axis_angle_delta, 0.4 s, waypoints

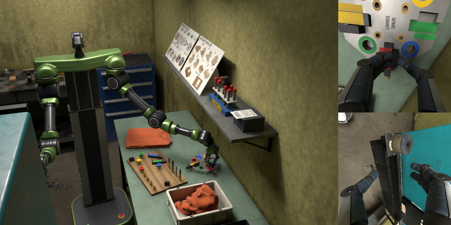R 777 -343 228, 67 -7 -74, 73 -7 68, 70, tips 0 -44 146, 12 43 147, -12 43 147. L 539 720 59, 0 -2 -100, -7 100 -3, 8, tips 0 13 145, 12 -11 147, -12 -12 147. Base. Camera 2133 -184 1386, -83 31 -46, 36 93 -1

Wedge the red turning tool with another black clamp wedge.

right position: 0.1 0.1 0.0; gripper: 7.0; thumb: 0.0 -0.1 0.0; index: 0.0 0.1 0.0; middle: 0.0 0.1 0.0
left position: 0.0 0.0 0.7; rotation: 0.96 0.15 -0.24 1.7; gripper: 1.2; thumb: 0.0 0.3 0.0; index: 0.0 -0.2 0.0; middle: 0.0 -0.3 0.0
base: 0.0 0.0 0.0
